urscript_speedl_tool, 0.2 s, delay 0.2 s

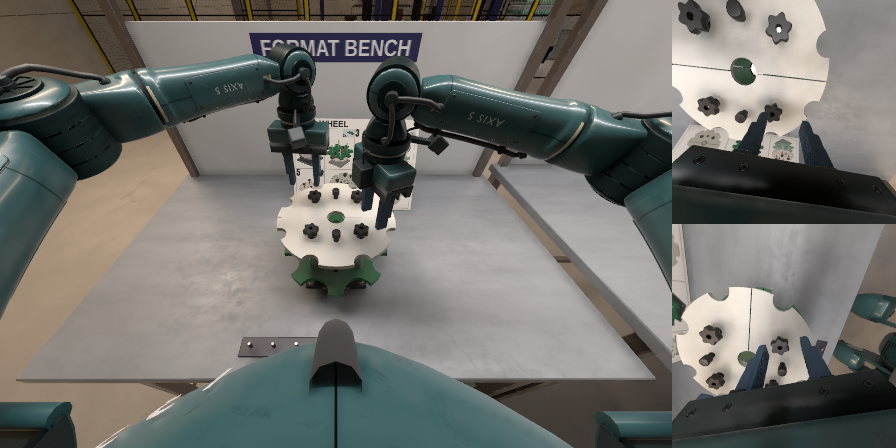R 72 287 316, 0 100 0, 39 0 -92, 44. L -71 287 431, 0 100 0, -99 0 12, 44. Base. Head 0 45. Camera 541, 0 71 71, 100 0 0

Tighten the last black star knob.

speedl(in_tool([0.159, 0.180, -0.050, -0.01, -0.02, -1.22]), a=5) # right
rq_move(152) # right
speedl(in_tool([-0.009, 0.240, -0.050, 0.00, -0.01, -1.23]), a=5) # left
rq_move(152) # left
set_base([0.000, 0.000, 0.00])
set_head([0.00, 0.00])
